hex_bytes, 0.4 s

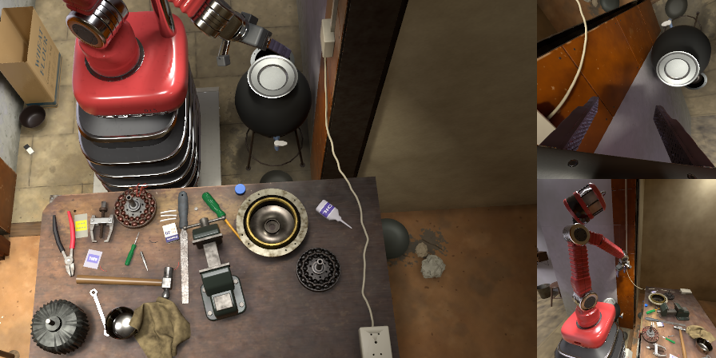R -18 1345 938, 47 84 27, -80 28 53, 86. Camera 2101, -2 92 39, 100 2 0

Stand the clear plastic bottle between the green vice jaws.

9787A48FB9539BD518545
